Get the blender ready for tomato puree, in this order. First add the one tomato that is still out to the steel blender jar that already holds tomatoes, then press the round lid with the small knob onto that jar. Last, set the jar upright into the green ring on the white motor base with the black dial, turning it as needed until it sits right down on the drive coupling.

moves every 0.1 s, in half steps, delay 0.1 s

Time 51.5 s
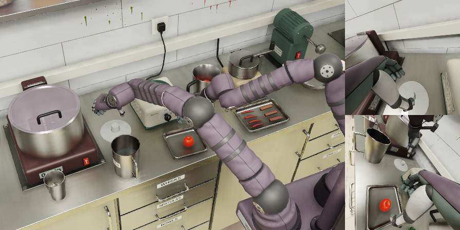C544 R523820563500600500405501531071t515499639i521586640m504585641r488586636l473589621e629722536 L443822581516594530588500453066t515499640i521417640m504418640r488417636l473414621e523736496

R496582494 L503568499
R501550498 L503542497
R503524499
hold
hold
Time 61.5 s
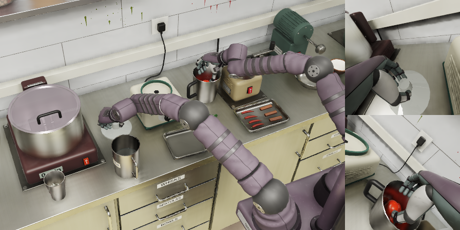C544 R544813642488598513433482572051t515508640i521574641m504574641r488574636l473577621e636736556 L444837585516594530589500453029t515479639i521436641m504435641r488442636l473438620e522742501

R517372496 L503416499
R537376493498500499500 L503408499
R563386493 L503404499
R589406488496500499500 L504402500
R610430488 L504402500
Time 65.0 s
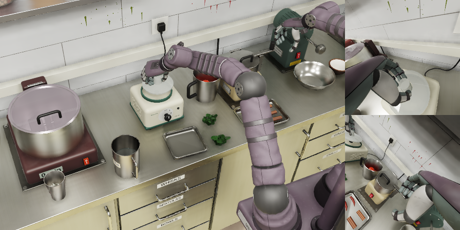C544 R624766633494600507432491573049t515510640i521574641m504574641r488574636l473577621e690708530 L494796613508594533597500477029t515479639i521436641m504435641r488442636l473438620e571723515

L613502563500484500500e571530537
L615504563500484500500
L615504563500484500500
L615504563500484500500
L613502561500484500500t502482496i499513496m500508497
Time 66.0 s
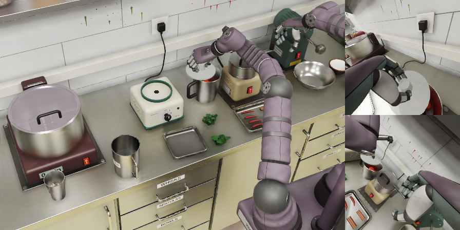C544 R624766633494600507432491573049t515510640i521574641m504574641r488574636l473577621e690708530 L541798641499594534600501500029t516480639i521436641m504435641r488442636l473438620e594744531

L519522507
Lt500488498i499509497m500506498
hold
hold
Li500509497
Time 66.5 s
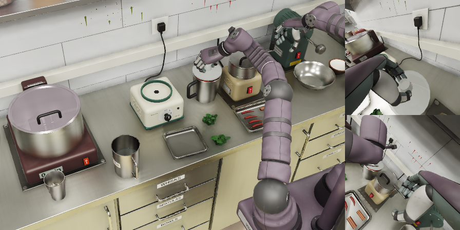C544 R624766633494600507432491573049t515510640i521574641m504574641r488574636l473577621e690708530 L545802643499594534600500502029t516480640i521436641m503435640r488442636l473438620e595746532

hold
L497498497
hold
hold
L499500497497500501500
L500502500493500501500
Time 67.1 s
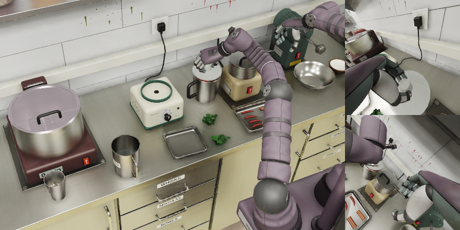C544 R624766633494600507432491573049t515510640i521574641m504574641r488574636l473577621e690708530 L545802643499594534600500502029t515481640i521436640m503436640r488442636l473438620e595746532

L500506500
L498508499496500500500
L499510497
L500510496
L499512497
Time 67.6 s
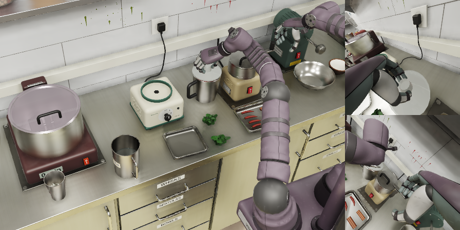C544 R624766633494600507432491573049t515510640i521574641m504574641r488574636l473577621e690708530 L545804643499595531600501502029t515481640i521436640m503436640r488442636l473438620e594749534

L499514497
L497514497
L499516497t501485497
L499522497t501483496i499509497
L499524497t501481496i499510497
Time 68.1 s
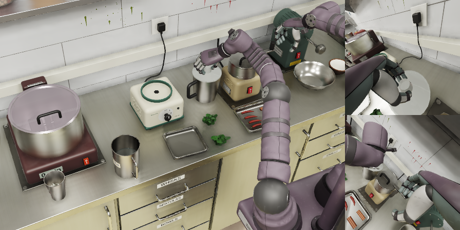C544 R624766633494600507432491573049t515510640i521574641m504574641r488574636l473577621e690708530 L545805643498595531600501502029t516481640i522437640m503436640r488442636l473438620e594750534

L497528497t501480496m501506499
L497532497
L497536497t501479495m501505499
L499540497
R496498499 L499544497
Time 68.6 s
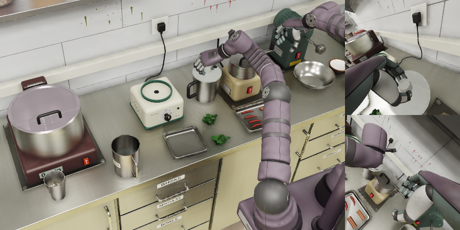C544 R624766633494600507432491573049t515510640i521574641m504574641r488574636l473577621e690708531 L545806643498595532600502502029t517481640i522438640m504436639r488442635l473438620e594750534

L499548497
L499554497
R498500499 L498500499500500500500
L499498497499500497500
hold
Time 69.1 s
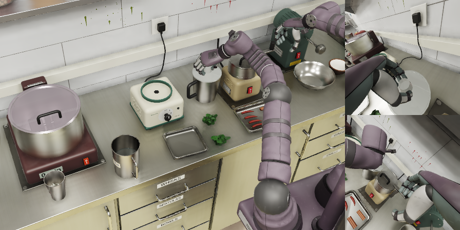C544 R624766633494600507432491573049t515510640i521574641m504574641r488574636l473577621e690708531 L545806643497595531600503502029t517481639i522437640m504436639r488442635l473438620e594750534

hold
hold
hold
L500498496499498497500
L500496496
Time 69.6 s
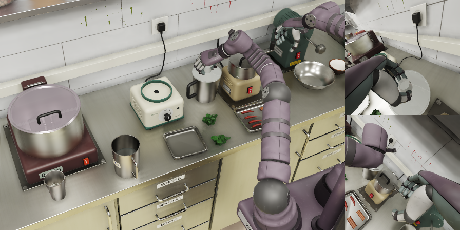C544 R624766633494600507432491573049t515510640i521574641m504574641r488574636l473577621e690708530 L545806643498595531600502502029t517481640i522437640m504436640r488442636l473438620e594750534

hold
Lt501480496m500507498
hold
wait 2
L497498497501508498500
L497498497501516498500
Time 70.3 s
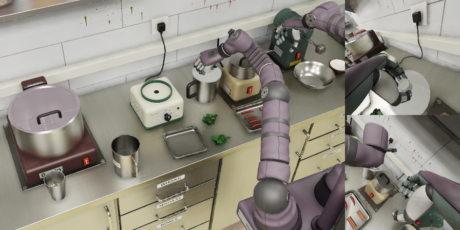C544 R624766633494600507432491573049t515510640i521574641m504574641r488574636l473577621e690708530 L545806643498595531600501502029t516480640i522437640m504436640r488442636l473438620e594750534

L497498497501528498500
L498498495502536501500
L499498497502542501500
L499498497503544499500
L499498497501546498500
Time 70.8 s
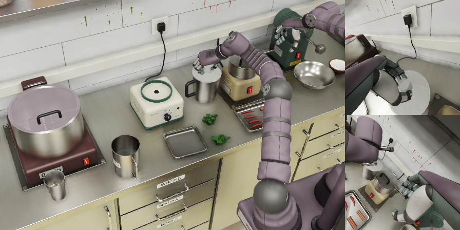C544 R624766633494600507432491573049t515510640i521574641m504574641r488574636l473577621e690708530 L545806643505595530598501480029t518480640i522437640m503436640r488442636l473438620e593741529

L497498497501546498500
L497498497500546500500
L497498497501544498500
L496498499501544498500
L497498497501544498500t498484496i499509497m501506498
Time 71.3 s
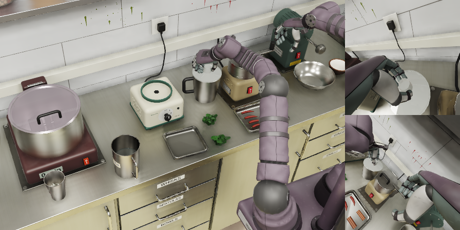C544 R624766633494600507432491573049t515510640i521574641m504574641r488574636l473577621e690708530 L545806643515595527586501449029t518480640i521437640m503436640r488442636l473438620e585734525

L497500497501544498500t498486497i499508498
L499500497501544498500
L498500499501546498500t498484496
L498498499500546500500t498482496i499510497r500499500
L496498499500546500500t498480495i499511496m501507498
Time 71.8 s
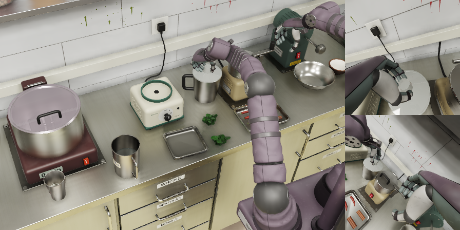C544 R624766633494600507432491573049t515510640i521574641m504574641r488574636l473577621e690708530 L545806643523595521565501424029t518481640i521437641m504436639r488442636l473438620e570732523

R499498497 L499498497501544498500
L499498497501538498500i499510497
L499498497501530498500
Lt497483496i500508497m500506498
L499498497t498481496i500510497m500507498
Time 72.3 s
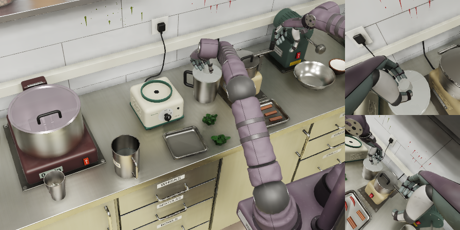C544 R624766633494600507432491573049t515510640i521574641m504574641r488574636l473577621e690708530 L545806643528595514541501409029t518481640i521437640m504436640r488441636l473438620e558735522

Lt498483496i500509497
Lt498481496
Lt498480495i499510497
hold
Lt498483496i499505498
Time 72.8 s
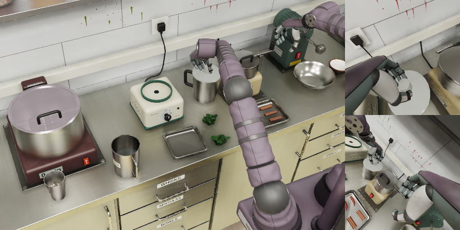C544 R624766633494600507432491573049t515510640i521574641m504574641r488574636l473577621e690708530 L545806643528595513540501408029t517481640i521437640m503436640r488441636l473438620e557735521

Lt497501502i499492500m501495499r499495501l500499501
Lt497534501i501459497m500468499r499476502l499489502
Lt497559487i502437487m500447492r497454497l498469502
Lt501554482i500450487m500443485r497440487l497447491
Lt501531482r502452482l498449482
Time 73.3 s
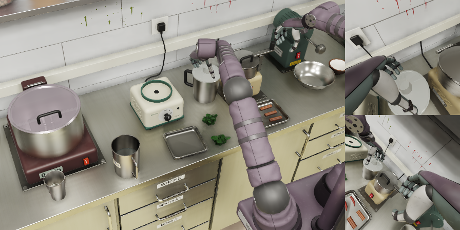C544 R624766633494600507432491573049t515510640i521574641m504574641r488574636l473577621e690708530 L545806643528595513540501408114t515535631i522378630m504383632r485394633l471403622e557735522

Lt502513490i499489493r503474487
Lt502505496m500495497r502491494l500487490
Lt500503497r500496498l500494495
L498500495503500497500t499498502i500499500m501500500r500503503l500498499
L494500493506498491500t499495504i499504502m500503501
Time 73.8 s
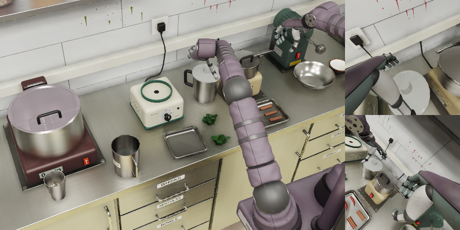C544 R624766633494600507432491573049t515510640i521574641m504574641r488574636l473577621e690708530 L545806643529595513540501408114t516547622i521367624m504367624r487367620l469370603e557735521

L487500488511496483500t499498502i500504504m500504504
L483500484515494474500t500496502i500503502m500502501
L480504479521492465500t500488507i500507503m500504501
L479504478522492461500t500499500i500501501m500501501
L477504478523490460500t500495503i500505502m500503502
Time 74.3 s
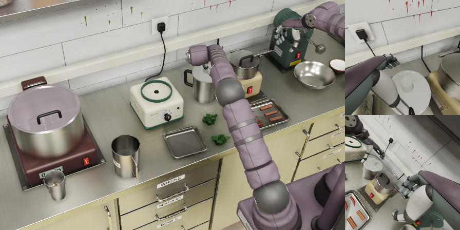C544 R624766633494600507432491573049t515510640i521574641m504574641r488574636l473577621e690708530 L543806640545586525544503410114t515537629i521374628m504372627r487371623l470371604e547734516

L479504478524488462500t500504498i500498500m500499500
L481506477524484462500t500505497i500498499m500499500
L488510476524480467500i500496499
L493512475525474471500
L499518476522468477500
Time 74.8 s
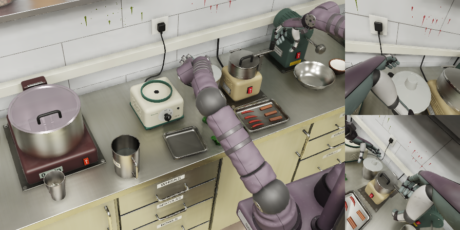C544 R624766633494600507432491573049t515510640i521574641m504574641r488574636l473577621e690708530 L540807637560565546556506417114t515543625i521371628m504371628r487371623l470371604e532736507

L507522477520464482500
L511524478516460487500
L515526478515458491500
L515526480515456491500
L516526481514456493500
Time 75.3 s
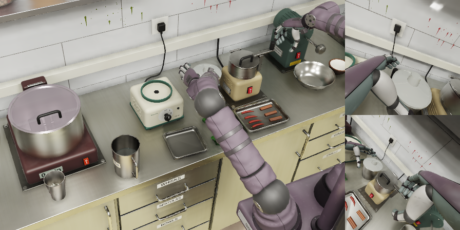C544 R624766633494600507432491573049t515510640i521574641m504574641r488574636l473577621e690708530 L541812634549552570578508438114t515544625i521371628m504372628r487371623l470371604e534733505

L516526481514456493500
L516526481514458493500
L518526481516458492500
L518526492518458492500
L519530506520460493500
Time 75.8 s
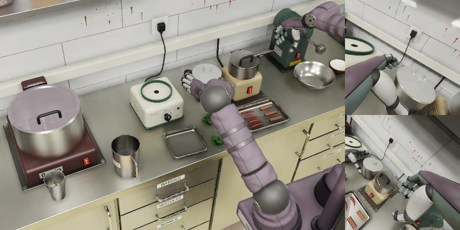C544 R624766633494600507432491573049t515510640i521574641m504574641r488574636l473577621e690708530 L544817632527541587594509467114t515544625i521371628m504372628r487371623l470371604e539735512

L520532525523462496500
L520534542527466498500
L519530549528472500500
L514524545523480501500
L510514530517486500500
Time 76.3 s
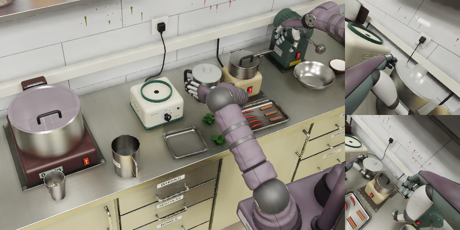C544 R624766633494600507432491573049t515510640i521574641m504574641r488574636l473577621e690708530 L546823640506524597599511492114t515544625i521371628m504372628r487371623l470371604e546751526

hold
hold
hold
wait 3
L501500498
hold
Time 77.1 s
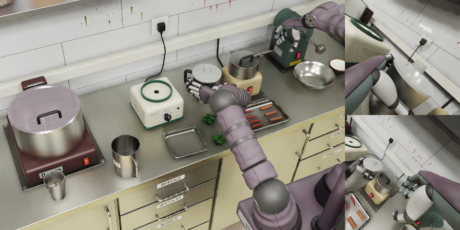C544 R624766633494600507432491573049t515510640i521574641m504574641r488574636l473577621e690708530 L547824642502520598599511495114t515544625i521371628m504372628r487371623l470371604e548754528

hold
L501498498
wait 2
Lt490494504i501505504m500504505r499504505l498506505
Lt491485510i502512505m499509505r498513505l501506505
Lt492484510i503514505m499510504r497514505l501510508
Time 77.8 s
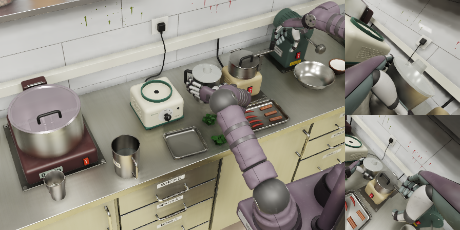C544 R624766633494600507432491573049t515510640i521574641m504574641r488574636l473577621e690708530 L547824643502520598599511495114t507537629i522377631m504376632r486377627l469375608e548754529

Lt493486506i503513504m499510504r497514504l499511507
Lt496478507i499505504m499509504r498512503l498511507
Lt496473507i498506504m500509504r500512503l499512506
Lt496475506m500510503r500513502l501512505
Lt493477503m500511502l501512505
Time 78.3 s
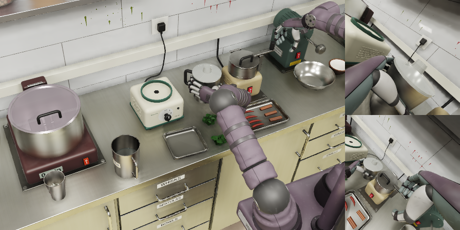C544 R624766633494600507432491573049t515510640i521574641m504574641r488574636l473577621e690708530 L547824642502520598599511495114t500519637i523382634m503386637r483389631l469394619e548754528

Lt494480502l501512504
Lt497481503l502512503
Lt499482503m501508501l502512503
Ll502512503
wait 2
L503480499
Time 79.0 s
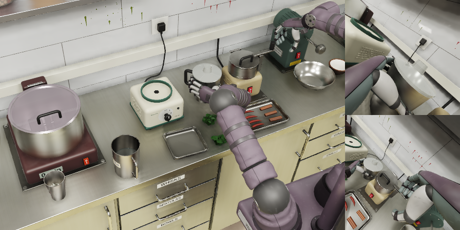C544 R624766633494600507432491573049t515510640i521574641m504574641r488574636l473577621e690708530 L547824642502520598599511495114t499517637i522384635m503388637r483391632l469400622e548754528

L503458499
L500422500
L496392499
L495368496
L493362491
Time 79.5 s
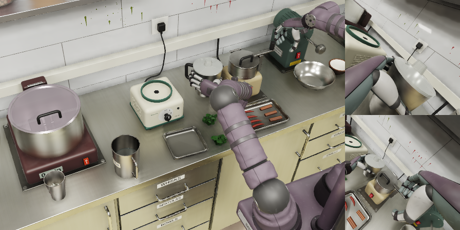C544 R624766633494600507432491573049t515510640i521574641m504574641r488574636l473577621e690708530 L547809643503520598599511495114t499517637i522383635m502388637r482391632l469400622e547745523

L478358485
L460366475
L432390460
L409416448i500507502
L389450438t496483502m501509501
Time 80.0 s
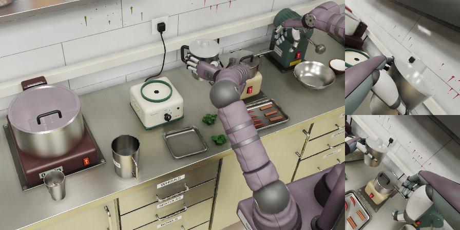C544 R624766633494600507432491573049t515510640i521574641m504574641r488574636l473577621e690708530 L537784637502520598599510495114t500516638i521382635m502386637r482390632l469399621e544728509

L381474432r502513501
L378494429
L378500429
L378504429
L379504432
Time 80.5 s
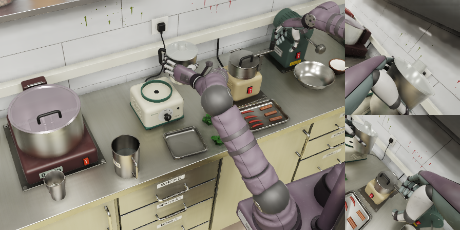C544 R624766633494600507432491573049t515510640i521574641m504574641r488574636l473577621e690708530 L511782623503520598599510495114t500517638i521381635m502386637r482389632l469399621e535723495

L388504435
L402502443
L424500454
L446500468
L471498482
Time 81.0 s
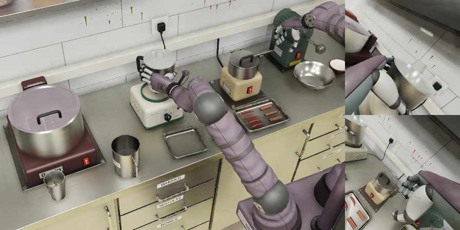C544 R624766633494600507432491573049t515510640i521574641m504574641r488574636l473577621e690708530 L491784612503520598599510495114t500517638i521381635m502386637r482389632l469399621e530722486

L489496491
hold
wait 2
L501494496499500502500
hold
L503504497501500503500
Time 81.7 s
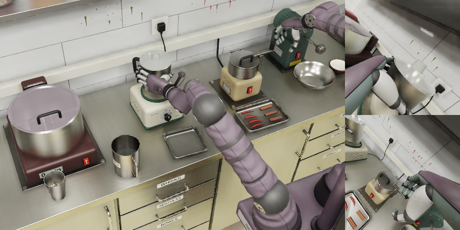C544 R624766633494600507432491573049t515510640i521574641m504574641r488574636l473577621e690708530 L489784611503521598599511495114t500517638i521381635m502386637r482389632l469399621e530722486

L503518497502500505500
L504530495502500505500
L503530497
L501526496501500503500
L501522498
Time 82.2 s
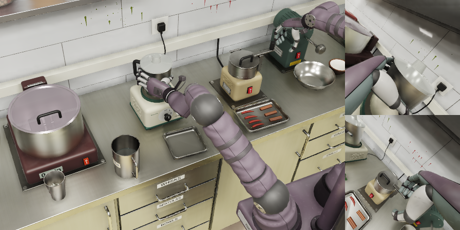C544 R624766633494600507432491573049t515510640i521574641m504574641r488574636l473577621e690708530 L490789611502520598599513495114t500517638i521381635m502386637r482389632l469399621e528725488

L501516496
hold
L501502496
hold
hold
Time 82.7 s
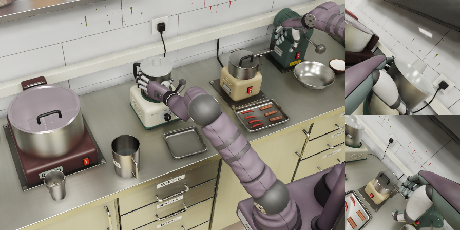C544 R624766633494600507432491573049t515510640i521574641m504574641r488574636l473577621e690708530 L490792611502520598599514495114t502516638i522381634m502386637r483389632l469399621e527726489

L501504498t497492501i500504501m500505500r501506501l501505502
Lt499500500i499500500m499500500r499500500l499500500
L501502498t499502500i500498499m500498499r500498499l500499500
Lt499503499i500497497m500497497r500498498l500498501
Lt501509497i500492494m501489493r501491494l500490496
Lt506524486i500488489m501487489r503485491l499473481
Lt510528480i500491492m502490492r504487493l500475481
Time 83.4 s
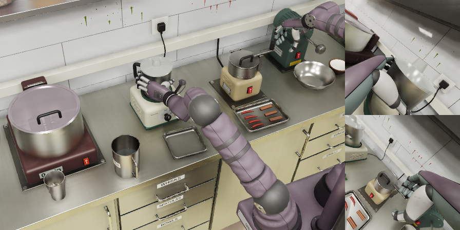C544 R624766633494600507432491573049t515510640i521574641m504574641r488574636l473577621e690708530 L490792611502520598599514495114t503525636i521373629m502377632r483381627l469391620e527727489

Lt509519486m501492494r503489494
Li499499500r502493496
L501498487t503502499l500494494
L501496470l500496496
L503492445t499500499l500496496
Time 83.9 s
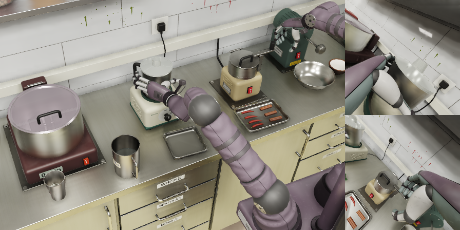C544 R624766633494600507432491573049t515510640i521574641m504574641r488574636l473577621e690708530 L490792610502520598599514495114t514548621i521366623m503366623r487367619l469368602e527726488

L507488419t500501499
L514482400t501500499
L524474391
L536468394
L542466401
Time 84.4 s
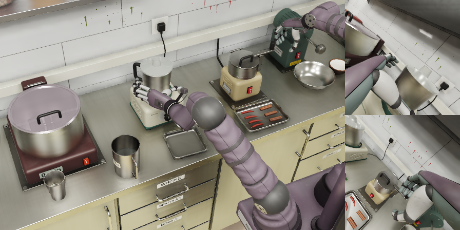C544 R624766633494600507432491573049t515510640i521574641m504574641r488574636l473577621e690708530 L492789592502520598599514496114t515548620i521366623m503366623r487366619l469366600e531717475

L541470415
L533474435
L522482457
hold
L506496491
